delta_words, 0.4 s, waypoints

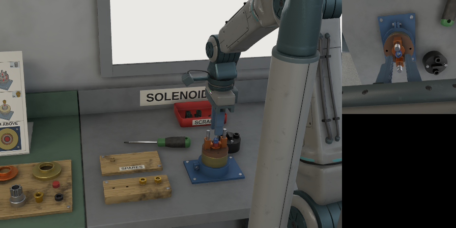R 138 591 1044, 0 100 0, -20 0 98, 22. Base. Camera 730, 1 47 88, 100 -3 0

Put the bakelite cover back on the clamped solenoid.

R right 18 up 26 away 39 cw 27 open 40 B500500500
